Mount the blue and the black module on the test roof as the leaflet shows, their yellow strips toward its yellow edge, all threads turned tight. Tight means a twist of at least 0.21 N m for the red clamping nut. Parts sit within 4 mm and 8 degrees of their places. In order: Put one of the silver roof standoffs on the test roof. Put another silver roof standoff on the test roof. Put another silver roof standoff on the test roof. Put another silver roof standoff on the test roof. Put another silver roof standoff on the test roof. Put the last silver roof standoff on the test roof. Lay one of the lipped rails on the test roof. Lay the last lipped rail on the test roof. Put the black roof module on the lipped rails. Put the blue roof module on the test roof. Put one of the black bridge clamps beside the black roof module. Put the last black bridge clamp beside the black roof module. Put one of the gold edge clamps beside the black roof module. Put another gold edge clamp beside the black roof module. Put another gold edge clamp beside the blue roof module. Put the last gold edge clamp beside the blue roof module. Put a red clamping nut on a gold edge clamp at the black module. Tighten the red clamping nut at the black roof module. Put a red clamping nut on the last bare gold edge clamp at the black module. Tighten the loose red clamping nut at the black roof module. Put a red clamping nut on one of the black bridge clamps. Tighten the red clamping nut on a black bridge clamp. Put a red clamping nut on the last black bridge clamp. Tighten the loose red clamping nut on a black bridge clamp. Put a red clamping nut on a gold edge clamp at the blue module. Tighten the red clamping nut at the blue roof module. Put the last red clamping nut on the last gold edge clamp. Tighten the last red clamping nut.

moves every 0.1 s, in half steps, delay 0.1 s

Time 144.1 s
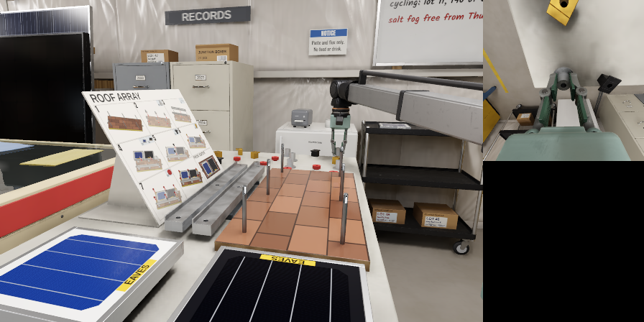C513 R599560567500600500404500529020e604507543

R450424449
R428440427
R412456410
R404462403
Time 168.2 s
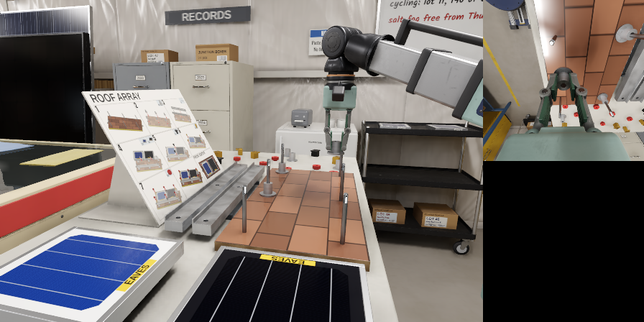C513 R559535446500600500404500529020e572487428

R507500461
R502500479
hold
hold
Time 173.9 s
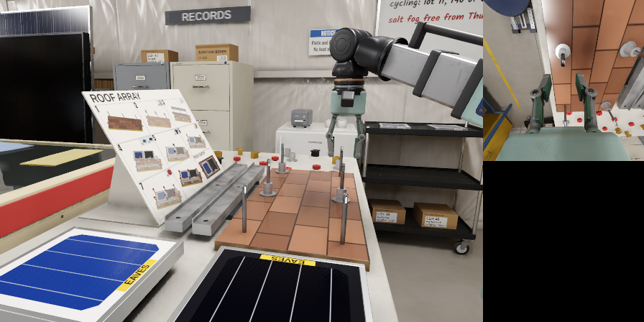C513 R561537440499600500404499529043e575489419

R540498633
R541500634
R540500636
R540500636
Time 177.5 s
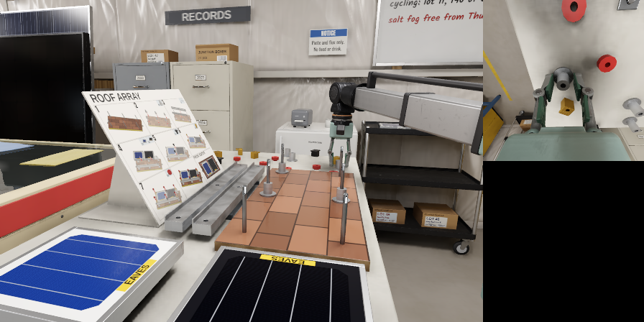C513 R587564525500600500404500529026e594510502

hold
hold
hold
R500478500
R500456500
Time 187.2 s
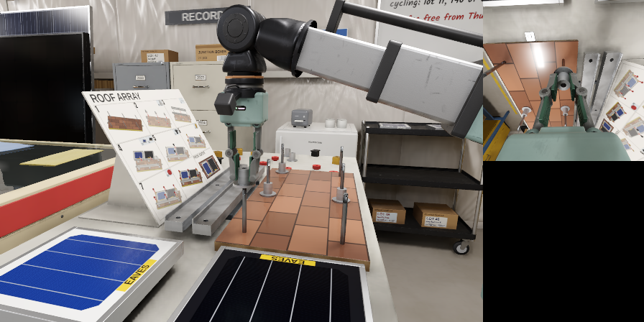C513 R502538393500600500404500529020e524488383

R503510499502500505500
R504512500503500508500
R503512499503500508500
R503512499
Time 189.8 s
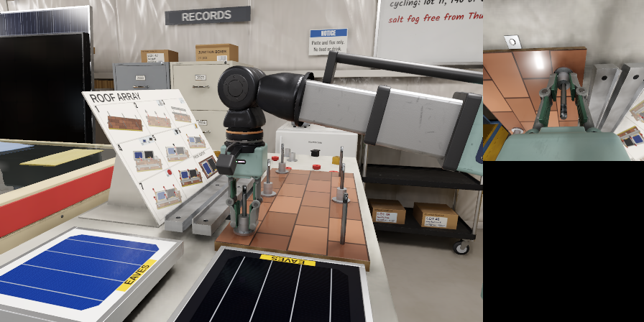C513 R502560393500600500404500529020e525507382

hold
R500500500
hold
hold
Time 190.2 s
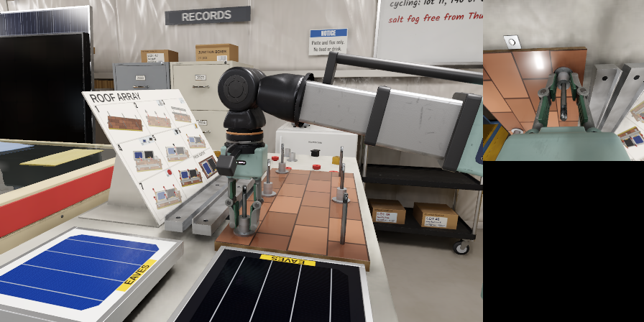C513 R502560393500600500404500529032e525507382

hold
hold
R500486500
R500468500
R500440500
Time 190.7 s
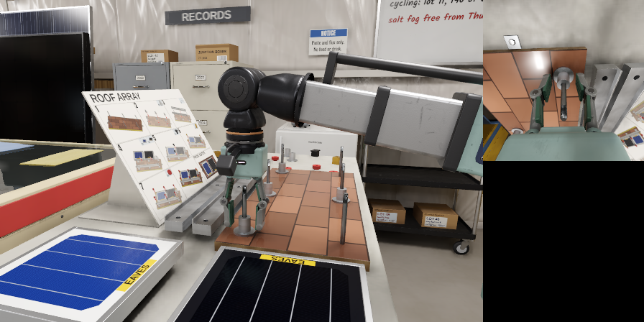C513 R502559393500600500404500529044e525507382

R500416500
R500404500
R500404500
R500422500
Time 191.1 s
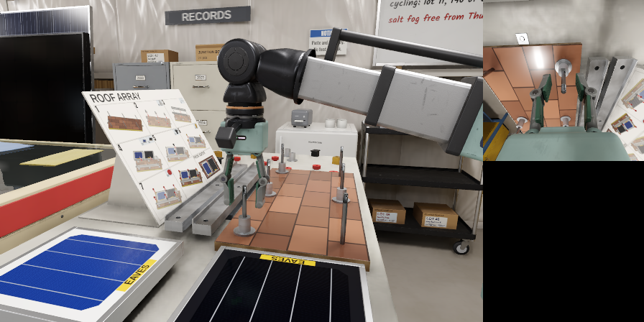C513 R502547393500600500404500529044e524497382

R500446500
R500470500
hold
hold
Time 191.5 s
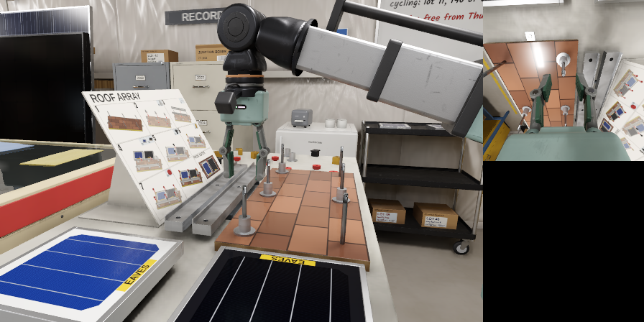C513 R502537393500600500404500529044e524487383

hold
hold
B499500496
B498500484
B495500467
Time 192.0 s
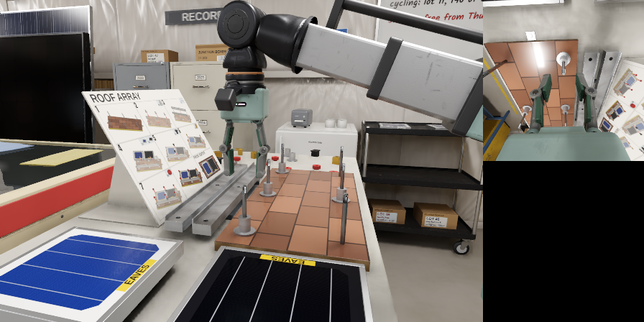C513 R502536393500600500404500530044e524487383

B492500451
B491500440
B490499435
B490498435
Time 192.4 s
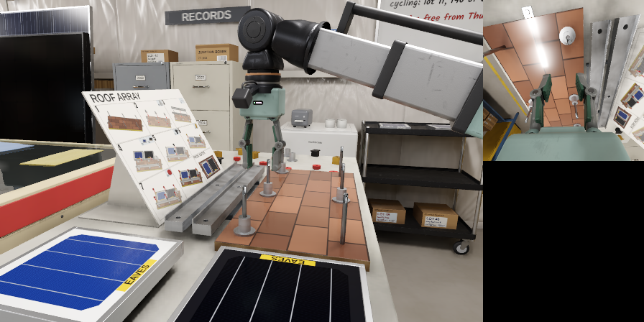C513 R513536407500600500409500542044e533487395

B491498440
B493499451
B495499466
B498499483
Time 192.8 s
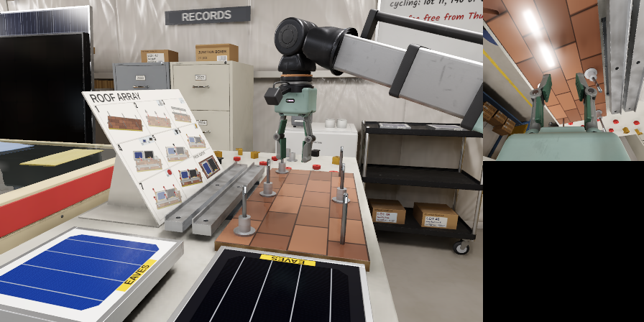C513 R531536424500600500418500557044e548487408

hold
hold
hold
hold
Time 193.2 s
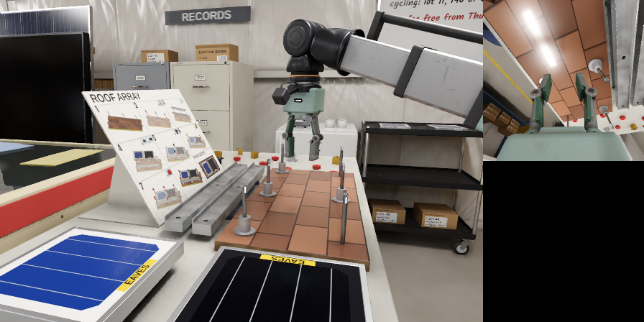C513 R534536427500600500420500560044e551487410

hold
R502500521
R507500547
R512500582
R517500610
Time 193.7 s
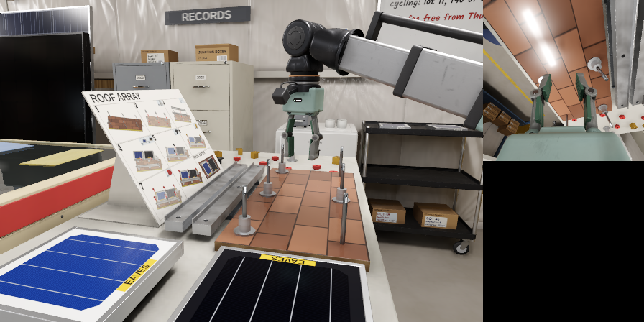C513 R534536429500600500420500560044e551487412

R519500629
R521500639
R520500641
R520502641
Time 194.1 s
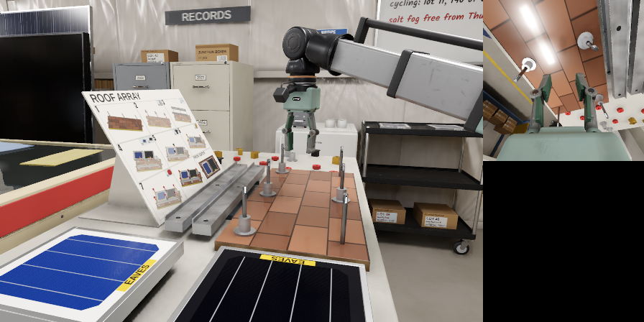C513 R537536449500600500420500560044e552486431

R522502640
R522502640
R522500640
R520500641
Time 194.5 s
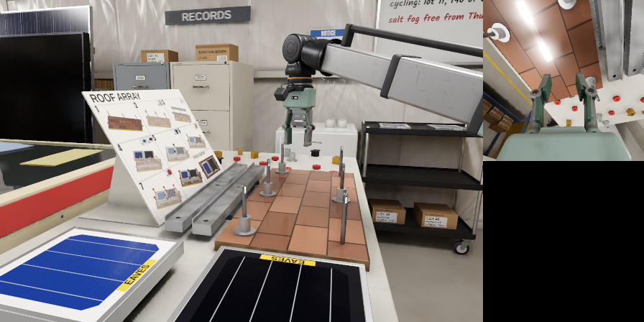C513 R541536472500600500420500560044e554486452

R520500641
R520502641
R522502640
R521502639
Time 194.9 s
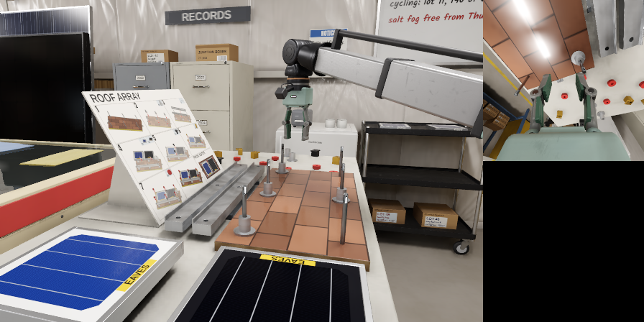C513 R544537496500600500420500560044e556486475

R521504639
R521510639
R522522637
R521536634
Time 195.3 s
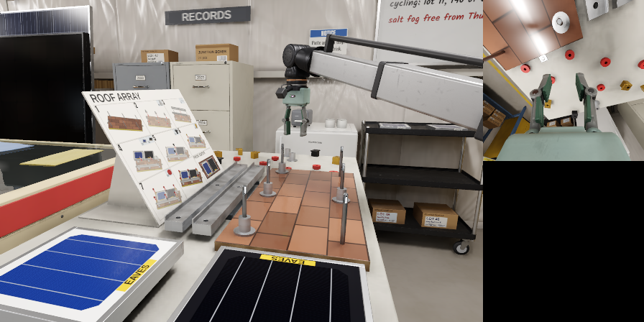C513 R547537519500600500420500560044e558486497

R519550629
R517562624
R517570619
R516570609
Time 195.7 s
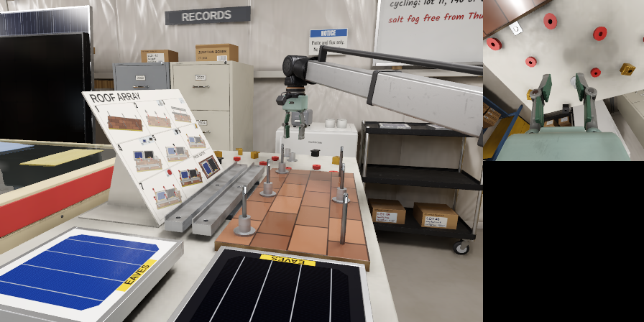C513 R551544541500600500420500560044e560492518

R514560586
R510542559
R506524532
R502512517
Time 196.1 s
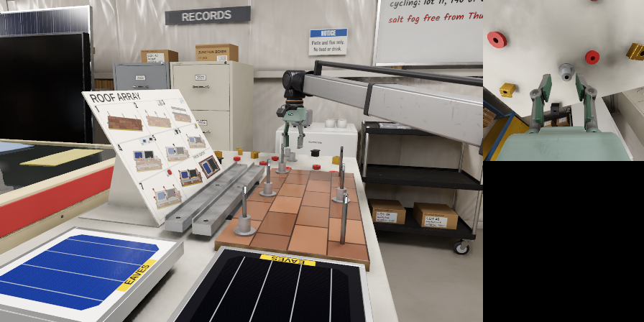C513 R553555556500600500420500560044e562501533

R501506507
hold
hold
hold
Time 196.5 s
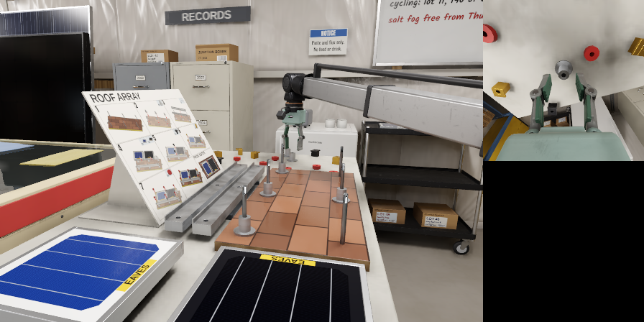C513 R553556558500600500420500560044e562502535

hold
R500508500
R500518500
R500532500
R499540502
R499538502
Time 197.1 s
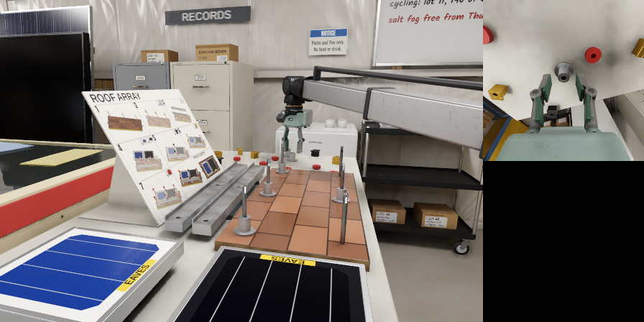C513 R553560558500600500420500560044e562505535

R499530502
hold
hold
hold
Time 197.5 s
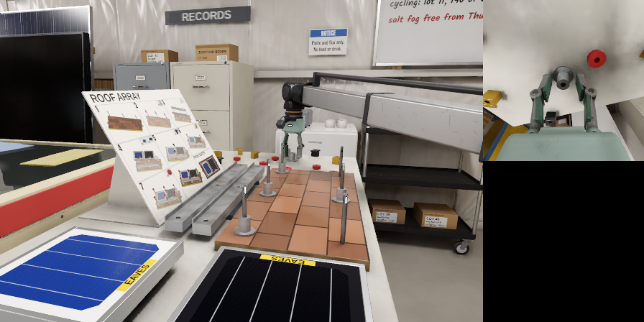C513 R553564559500600500420500560044e562509535

R500500500500500500468
hold
hold
hold
hold
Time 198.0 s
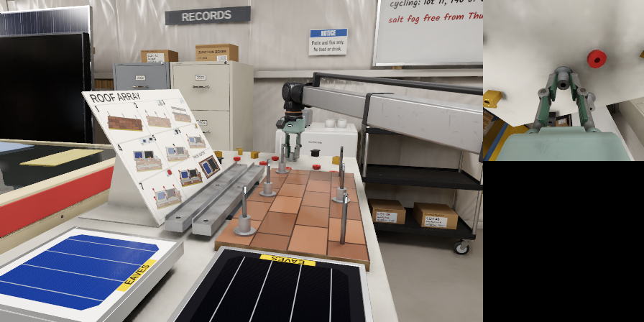C513 R553564559500600500420500560019e562509535

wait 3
R500478500
R499454497
R499422484
R499404463
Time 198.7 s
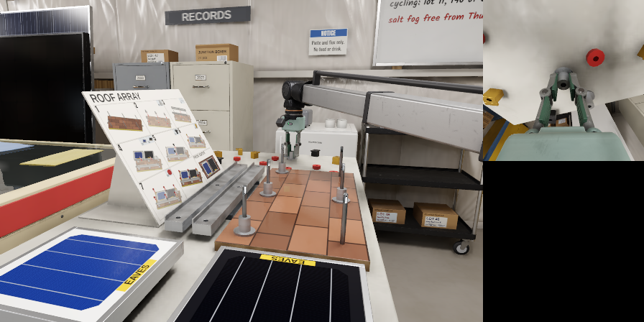C513 R553561559500600500420500560019e562507535

R498402434
R496412403
R495426383
R494436371
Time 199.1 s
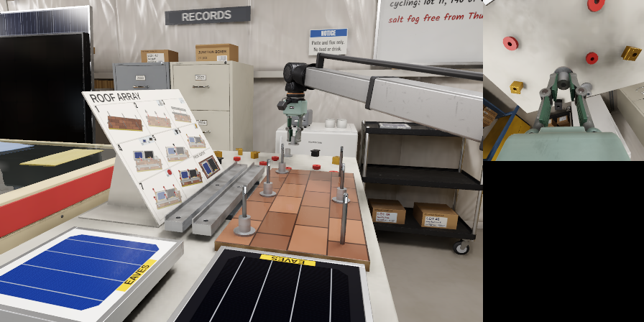C513 R553546550500600500420500560019e562493526

R496446368
R494460362
R494474359
R494486355
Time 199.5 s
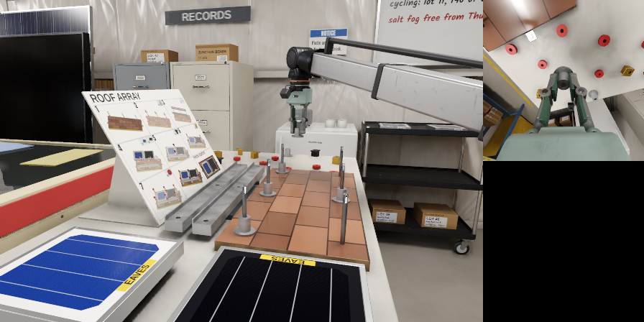C513 R552537528500600501420500560019e562485505

R494494355
R494498355
R495500356
R494500355
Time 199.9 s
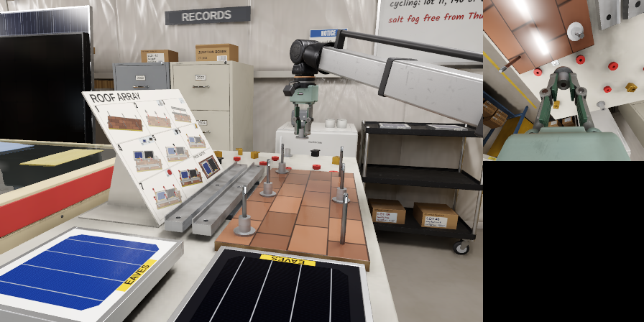C513 R551535504500600501420500560019e562484482

R494502355
R495502353
R496500354
R495500353
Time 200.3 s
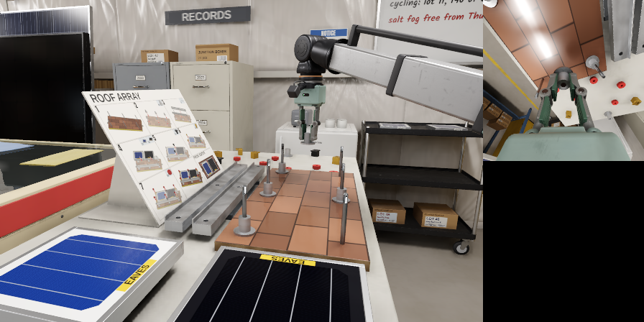C513 R550535480500600501420500560019e562485458

R494500355
R494502355
R494502355
R495500356
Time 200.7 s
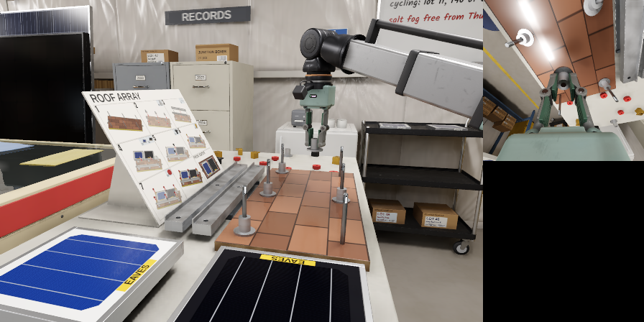C513 R549535455500600501420500560019e562486435

R494500355
R494502355
R494502355
R495500353
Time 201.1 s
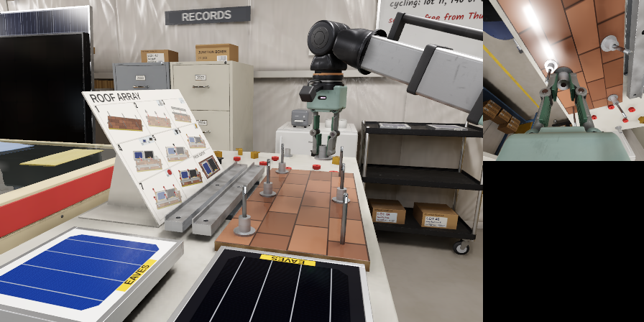C513 R548535431500600501420500560019e563487413

R496500354
R495500356
R495500358
R495502365
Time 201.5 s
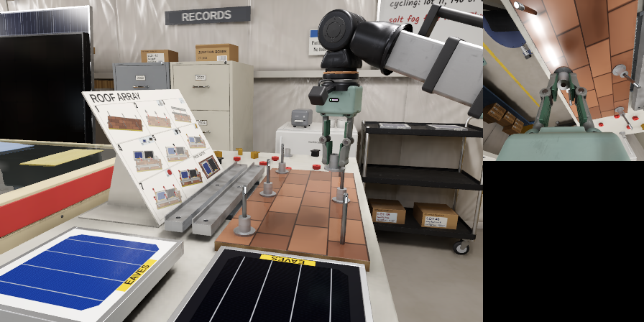C513 R547535407500600501420500560019e564487391

R495502392
R496500424
R498500456
R498500477
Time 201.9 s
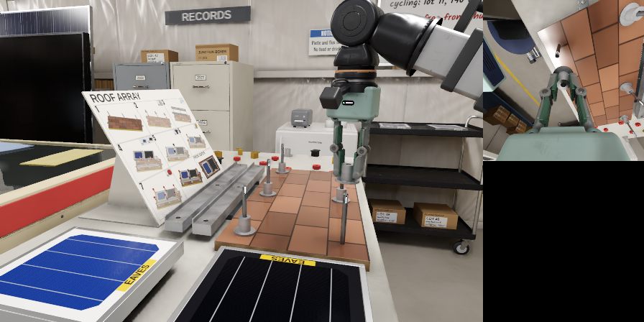C513 R546535388500600501420500560019e565488374

hold
hold
hold
hold
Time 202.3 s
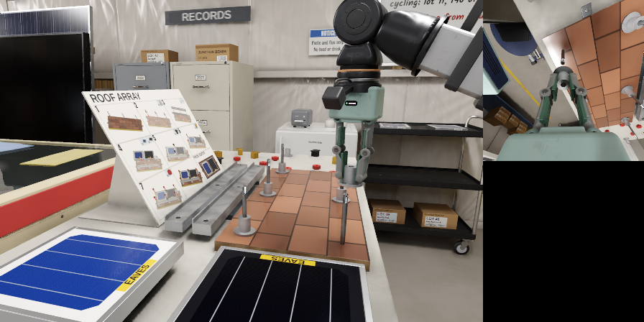C513 R546535385500600500420500560019e565488372

hold
R494500490
R487502482
R483502476
R483504476
R489504483
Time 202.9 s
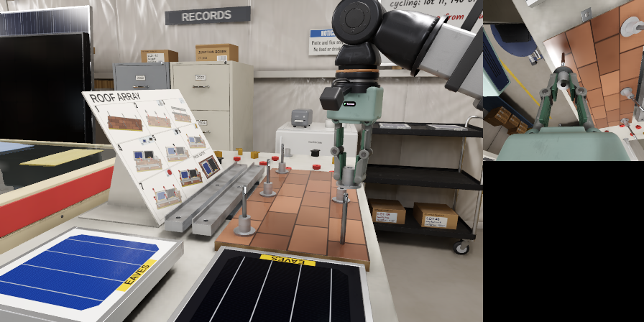C513 R544536382500600500420500560019e564489370

R493508492
R497508496
R498510499
R500508500
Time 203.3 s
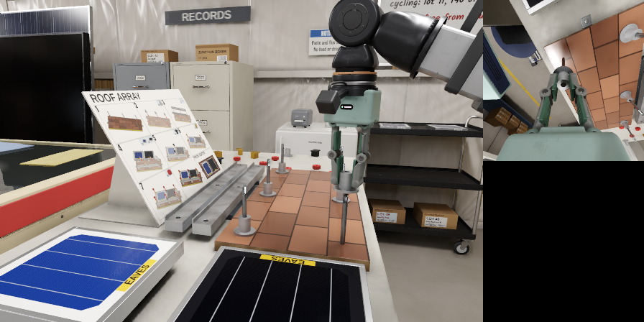C513 R543537380500600500420500560019e562490368

R500510500
R501510498501500503500
R501512498504500505500
R502512496505500507500
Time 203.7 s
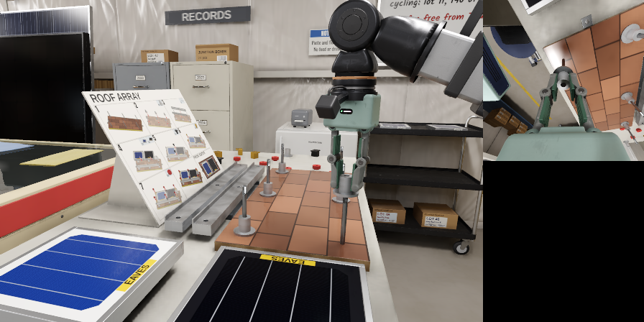C513 R543538380500600500420500560019e563491368

R504514497505500507500
R504512497
R502512496
R501512498
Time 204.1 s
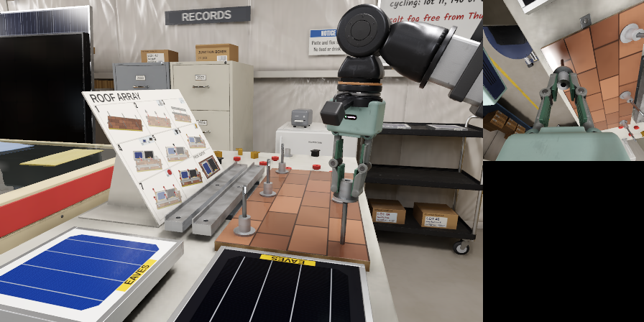C513 R543540380496600503420495560019e565493366

R501510498
R499510497496500498500
R498508499496500495500
hold
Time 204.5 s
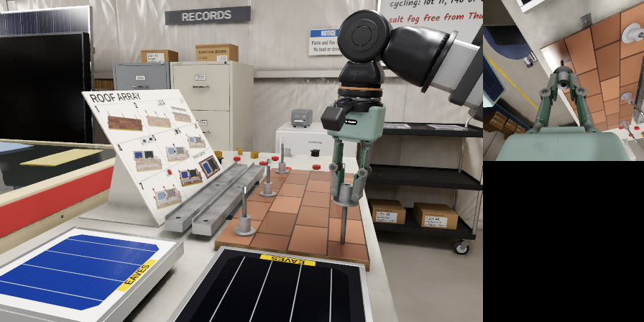C513 R543542380496600503420495560019e565494366

hold
hold
R498506499496500498500
R497512501496500495500
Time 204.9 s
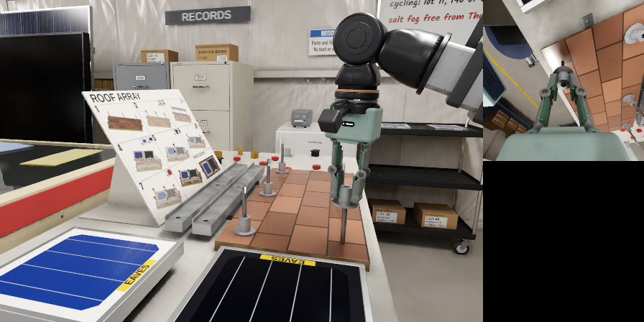C513 R543543380498600502420497560019e564495367

R497522501
R497534501
R500550500
R500560500
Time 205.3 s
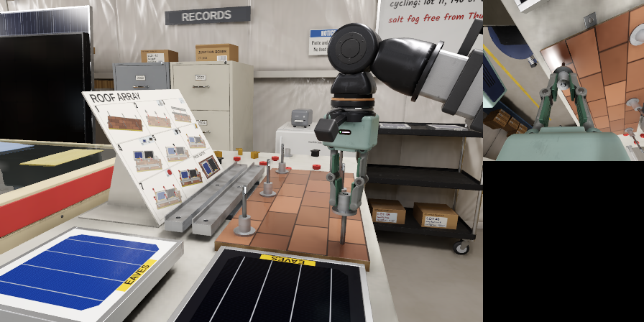C513 R543547380500600500420500560019e563497368

R500564500
R500556500
R500544500
R500530500500500500524
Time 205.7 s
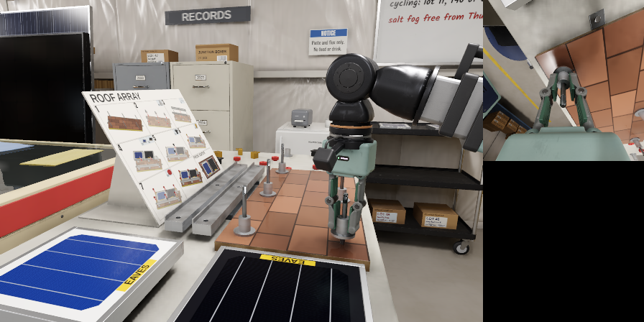C513 R543557380500600500420500560019e563505368

hold
hold
hold
hold
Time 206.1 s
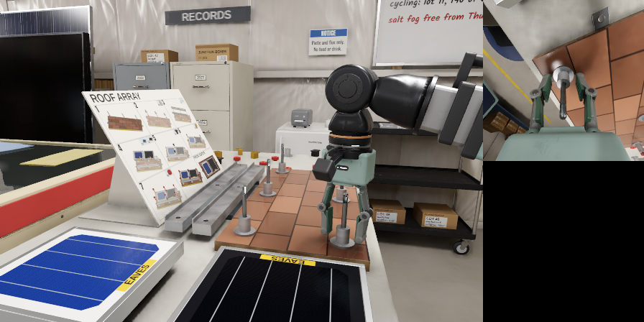C513 R543560380500600500420500560044e564508368

hold
R500486500
R500470500
R500440500
R500416500
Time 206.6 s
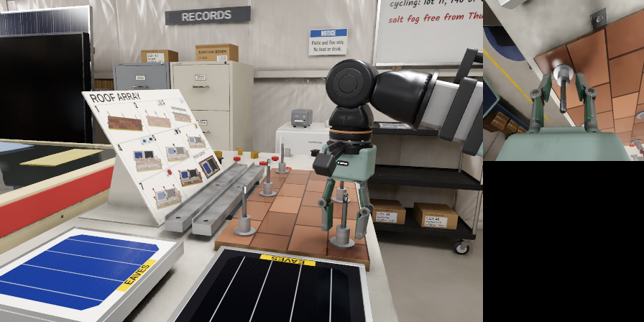C513 R543557380500600500420500560044e564507368

R500404500
R500406500
R500424500
R500446500
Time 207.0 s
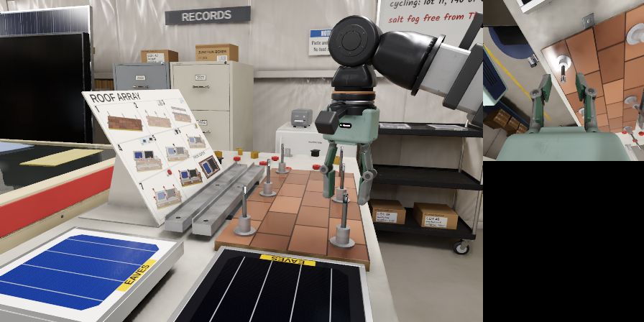C513 R543542380500600500420500560044e563495368

R501470498
R500486500
hold
hold
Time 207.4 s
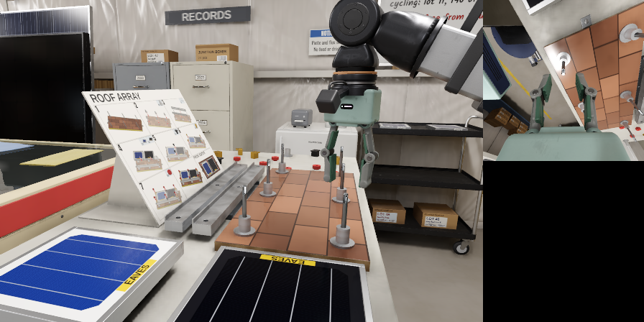C513 R543536380500600500420500560044e563489368

hold
B501500500
B509503500
B523508500
B537513501
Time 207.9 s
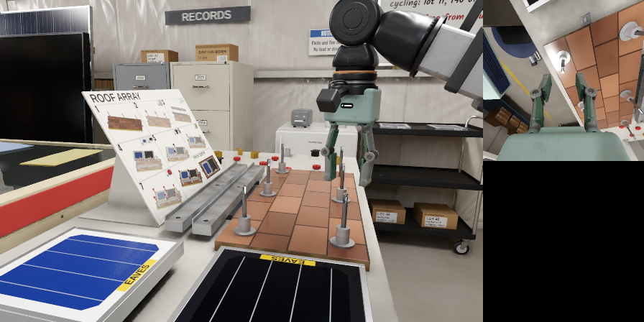C513 R544536382500600500420500560044e563489370

B545516501
B545516500
B538514500
B525509500
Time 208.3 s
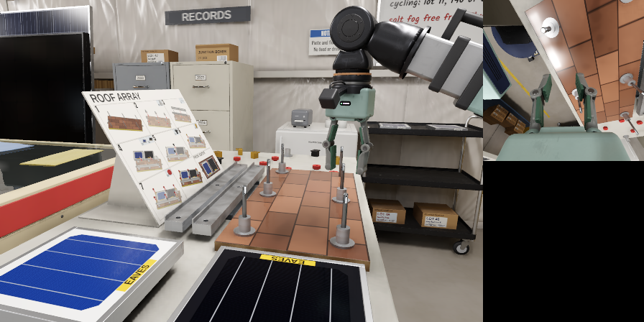C513 R549536402500600500420500560044e568489387

hold
hold
hold
R500500500
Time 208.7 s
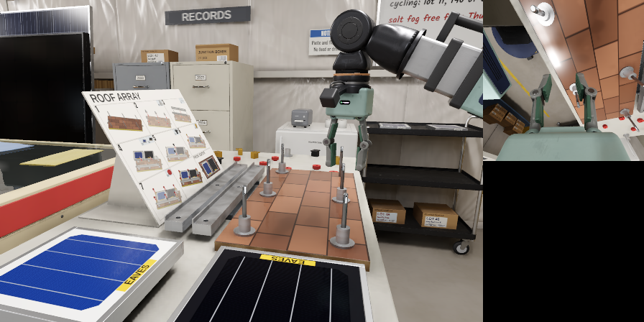C513 R550536406500600500420500560044e570489394

hold
hold
hold
R500500522
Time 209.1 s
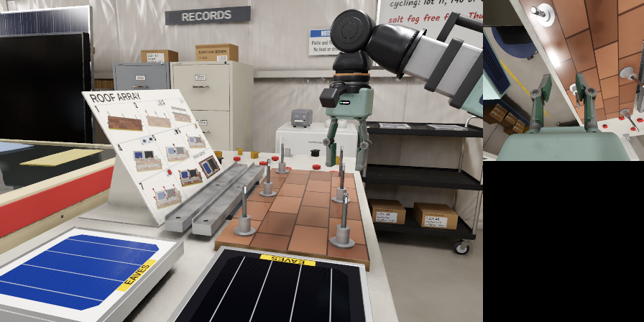C513 R551536405500600500420500560044e570489393

R499500549
R500500588
R500500617
R502500636
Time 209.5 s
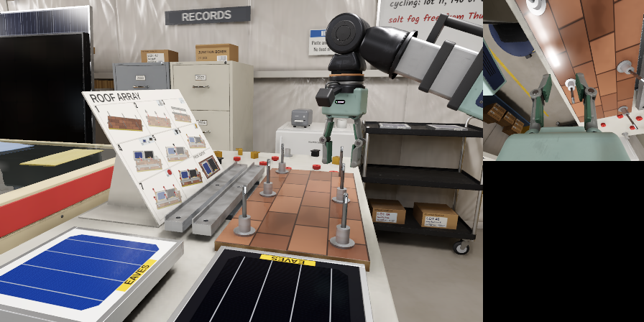C513 R551536414500600500420500560044e570489399

R502500645
R504500646
R504500646
R502500645
